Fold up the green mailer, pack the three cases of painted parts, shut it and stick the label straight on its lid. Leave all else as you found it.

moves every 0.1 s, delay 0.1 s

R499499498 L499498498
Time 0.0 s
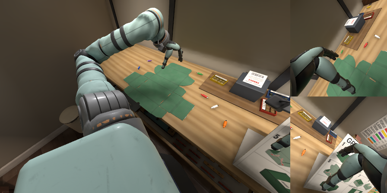C551 R581575272500600500589500546081t513490603i518589604m503590605e599513198 L528577359500600500411500454080t513510603i518411604m503411605e437556347 E563547

B499502501
R500498499 B495509505
R499498500 B491518509
B487527513
B482535518
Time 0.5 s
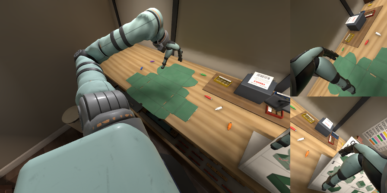C551 R581575272499600500589501546081t513490603i518589604m503590605e598513198 L527577359500600500411500454080t513510603i518411604m503411605e437557347 E563547

L496500503 B478542521
B475547524
B472552527
B470556529
B469558530
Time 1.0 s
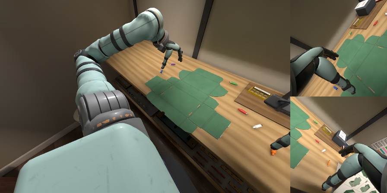C551 R581575272500600500589500546081t513490603i518589604m503590605e600513196 L527577359500600500411500454080t513510603i518411604m503411605e440557345 E563547

B468560531
B469559530
B470557529
B472554528
B474549525
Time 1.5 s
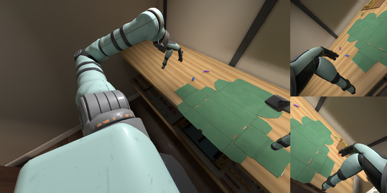C551 R581575271500600499589500546081t513490603i518589604m503590605e602513194 L528577358500600500411500454080t513510603i518411604m503411605e441556344 E563547

B477543522
B481537519
B485530515
B489521511
B494512506
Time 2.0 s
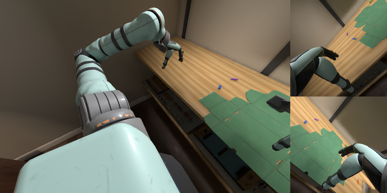C551 R582574271500600499589500546081t513490603i518589604m503590605e601513196 L528577358500600500411500454080t513510603i518411604m503411605e440556345 E563547

hold
hold
hold
hold
hold
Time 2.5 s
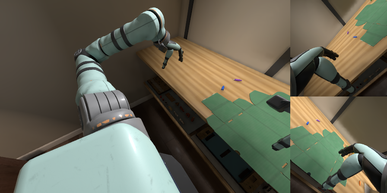C551 R581575272499600500589501546081t513490603i518589604m503590605e598513198 L528577359500600500411500454080t513510603i518411604m503411605e436556347 E563547

hold
hold
hold
hold
E488499
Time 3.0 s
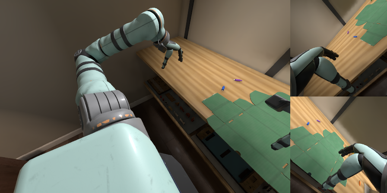C551 R581575272500600500589500546081t513490603i518589604m503590605e599513198 L528577359500600500411500454080t513510603i518411604m503411605e437556347 E563547

E464495
E431491
E399487
E373485
E359483
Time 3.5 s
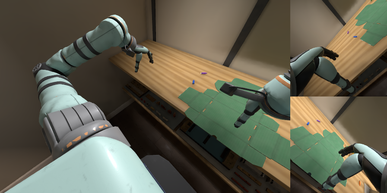C551 R565575293500600500570500571081t513490603i518589604m503590605e604513228 L487577359500600500430500429080t513510603i518411604m503411605e404556319 E545545

E356482
E365483
E385486
E415490
hold
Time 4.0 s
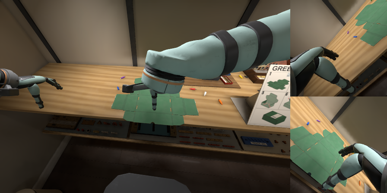C548 R509575315500600500505500600081t513490603i518589604m503590605e581514293 L407577313500600500494500400080t513510603i518411604m503411605e371557229 E504540

hold
hold
hold
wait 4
L500500500500499499500
L497503503500498498500e500508503
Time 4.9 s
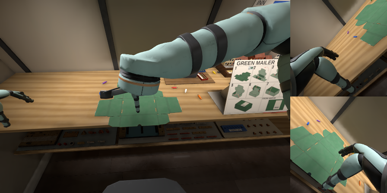C547 R499575315500600500494500600081t513490603i518589604m503590605e573514301 L398578301500600500506500400080t513510603i518411604m503411605e372557213 E497539

L495507507500496497500e500515508
L495511512500494495500e500521512
L497516517500494493500e501525516
L501522522499494492500e503530524
R501498499 L508525529498495492500e506533534
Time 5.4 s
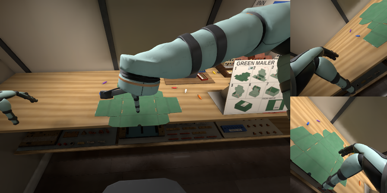C547 R499575315500600500494500600081t513490603i518589604m503590605e573514301 L396584307509600500514498401080t513510603i518411604m503411605e372565219 E497539

L518527535498496493500e509532541
L529527540497499494500e513529548
L539523543496501496500e518524555
L548518543497503500500e522517558
L554513541498505503500e525509558
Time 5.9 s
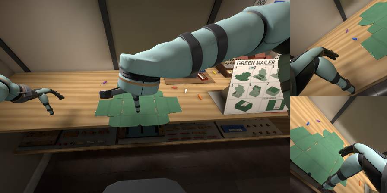C547 R499575314500600500494500600081t513490603i518589604m503590605e573514300 L407599327521598493518489402080t513510603i518411604m503411605e378580242 E497539

L555507537499506505500e527501555
L552501532500506507500e527495550
L547497525501506509500e526491543
L539495519502505509500e523490534
L529494514502504507500e518490525
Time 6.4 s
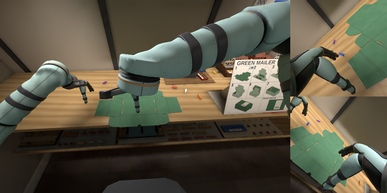C547 R499575314500600500494500600081t513490603i518589604m503590605e573513300 L434603346509599487509487401080t513510603i518411604m503411605e391579270 E497539

L519495508502502504500e512494516
L509496503502501502500
hold
hold
hold
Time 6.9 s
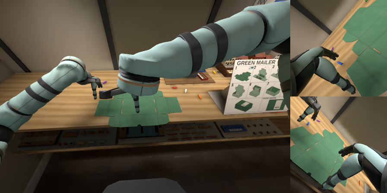C547 R499575314500600500494500600081t513490603i518589604m503590605e573513300 L442601351501599490506490401080t513510603i518411604m503411605e396576278 E497539

hold
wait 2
L501497498
hold
L501497498
hold
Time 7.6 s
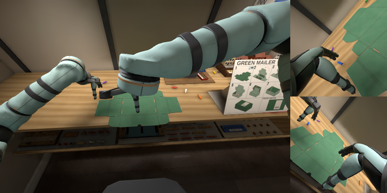C547 R499575314500600500494500600081t513490603i518589604m503590605e573513300 L442601351501599490506490401080t513510603i518411604m503411605e396576278 E497539

hold
hold
R500500498499500501500
R497502495497500503500
R494505492493501506500e501504502
R490507488489502509500e502506503
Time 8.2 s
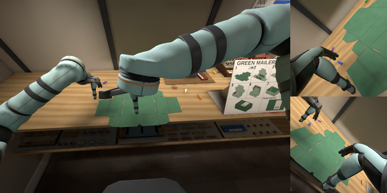C547 R498576313497600496494504600081t513490603i518589604m503590605e573515301 L442601351501599490506490401080t513510603i518411604m503411605e396576278 E497539

R485509483485503513500e503513506
R480510478480504517500e504516507
R476507474476506521500e505518507
R473502470470510524500e506523508
R469495467464513526500e508526509
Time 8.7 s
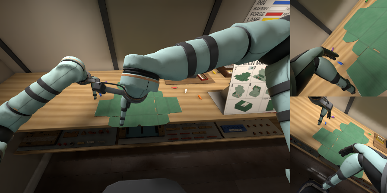C547 R486581301467587463497538592081t513490603i518589604m503590605e574520303 L442601351501599490506490401080t513510603i518411604m503411605e396576278 E497539

R467486469459516529500e508529508
R466475474454521530500e510530507
R468463484448525531500e511533506
R471452498442528531500e512535505
R479448517437530531500e513540504
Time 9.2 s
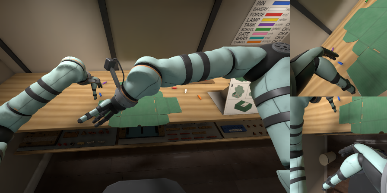C547 R466566288418508443486593534081t513490603i518589604m503590605e578535307 L442602351501599490506490401080t513510603i518411604m503411605e396576278 E497539

R489447539432532531500e513541502
R501453561429534531500
R516467579426536531500
R533485591424536532500
R549507597425537533500e515541492
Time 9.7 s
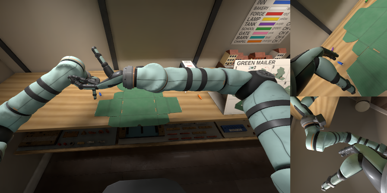C547 R468541327435449557424538447081t513490603i518589604m503590605e586557307 L442601351501599490506490401080t513510603i518411604m503411605e396576278 E497539

R562529593427538533500e514536491
R571546580431539533500e514531490
R574556562437539531500e513526490
R574558544443538528500e513520489 L501498499
R571557527449536526500e512515490
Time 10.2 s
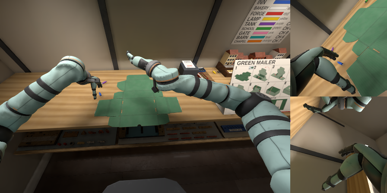C548 R502565367498533595411457513081t513490603i518589604m503590605e593570303 L442601350501599490506490401080t513510603i518411604m503411605e396576278 E497539

R565551512455535523500e512511491
R558543501459532520500e510507493
R550535493464529517500e510505493
R542528487468526515500e509505493
R536522485472522512500e508503494
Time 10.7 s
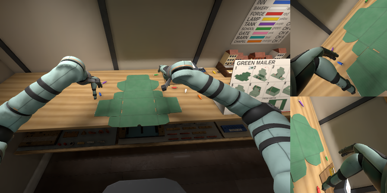C547 R534592369514592537458472586081t513490603i518589604m503590605e601575297 L442601351501599490506490401080t513510603i518411604m503411605e396576278 E497539

R530516484476519510500e507502495
R524512484480516508500e505502496
R519508485484512506500e504501497
R514505488488509504500e503501498
R510502491491507503500e501501499
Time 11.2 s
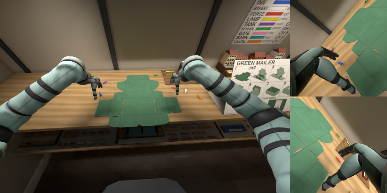C547 R548601360503600497488504599081t513490603i518589604m503590605e605577294 L442601351501599490506490401080t513510603i518411604m503411605e396576278 E497539

R506500495494504501500
R502499497
hold
hold
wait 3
R500497498
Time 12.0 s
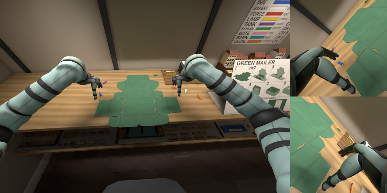C547 R550602358501599489493511599081t513490603i518589604m503590605e606577294 L442601351501599490506490401080t513510603i518411604m503411605e396576278 E497539

hold
hold
hold
R500515502 L500515502
R500532505 L500532505
R500539507 L499539507
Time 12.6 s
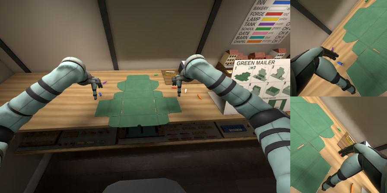C547 R549604358501599489493511599081t513490603i518589604m503590605e606578294 L442604351501599490506490401080t513510603i518411604m503410605e396578278 E497539

R500535507 L499536507500500500500
R499521503 L500521503
R500506499
hold
hold
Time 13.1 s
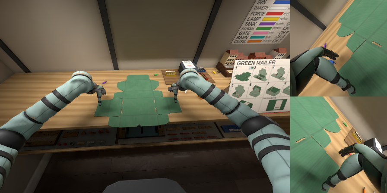C548 R549619361501599489493511599081t513490603i518589604m503590605e603586291 L442619354501599489506489401080t513510603i518411604m503410605e399585276 E497539

R499510499 L500510499
R499521500 L499521498
R500519500 L499519498
R500511499 L500511499
R500508498 L500508499
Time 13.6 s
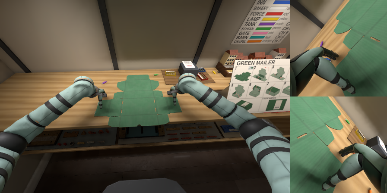C547 R549626361501599489493511599081t513490603i518589604m503590605e603589290 L441626354501599489506489401080t513510603i518411604m503410605e399589274 E497539

R500507498 L500507498
R500504499 L500505498
R500504500
hold
Lm500502501
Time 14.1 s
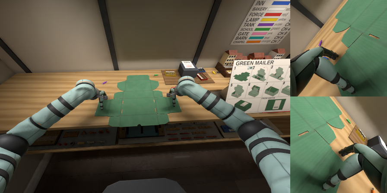C547 R549628362501600491493509599081t513490603i518589604m503590604e602590291 L441628355501600491507491401080t513510603i518411604m504409604e399590275 E497539

R500503499m500499501 L501503499
R501501494 L501501494
R501499488m501498502 L501500488m500502502
R501499483 L501499483
R501499478m500494502 L501499478m500507502
R501500475m500493502 L500500475m500508502
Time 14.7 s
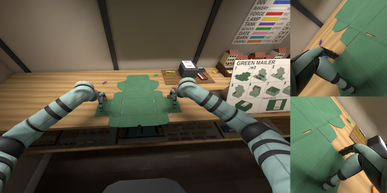C547 R549628357501600491493509599081t513490603i518589604m504594605e605591287 L442628350500600491507491401080t513510603i518411604m503406605e397590271 E497539

R500500473m500494501 L500500474
R500500474m500494501 L500500474m500506501
R500500476 L500500475
R501500478m500495501 L500500478
R501500481 L500500482
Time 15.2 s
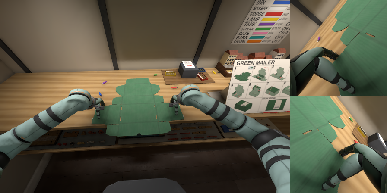C547 R549627345501600491493509599081t513490603i518589604m504590605e611592282 L442627337501600491507491401080t513510603i518411604m503411606e391590264 E497539

R500500487 L500500487
R500500491 L500501491
hold
R500499498 L500499498
R500492501m500497500 L500492500
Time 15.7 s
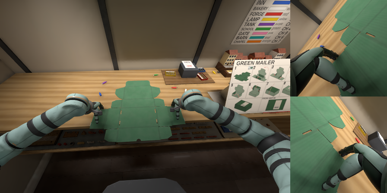C547 R549627339501600490493510599081t513490603i518589604m504589606e613592280 L442627332501600491506491401080t513510603i518411604m503410605e389590261 E497539

R500483503 L500483503
R500478504m500502499 L500478504m500498500
R500479504 L500479504m500497499
R500487502m500503500 L500487502m500496499
Rm500502500
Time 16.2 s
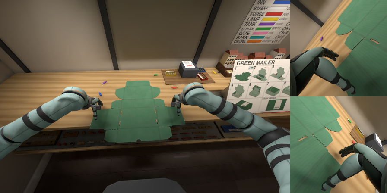C547 R549619341501599490493510599081t513489603i518589604m504588605e613587283 L442619334501599490506490401080t513511603i518411604m503412606e389585264 E497539

L500498499
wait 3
L500499499
hold
hold
R493498494503493499500 L499499504498499493500t500498501i500503501m500503500
R486498489506486497500 L499499509496499485500t500495501i500505501m500505500
R483499487506484497500 L499499510496499483500m500505500
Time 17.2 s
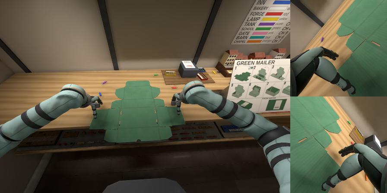C547 R548619340502600491489509599081t513489603i518589604m503590605e613587283 L442619334505599488507488401080t513510603i518411604m503411605e388585264 E497539

R482499487506484497500 L499499511496498483500t500495501i500506500m500505500
R483499488507484497500 L499499511496498483500i500505500m500505500
R484499488507484496500 L499499511496498483500t500497500i500505500m500505500
R484499487506484496500 L500500511496498482500t500497500i500505500m500505500
R483499487506484497500 L500500510496499482500i500505500m500505500
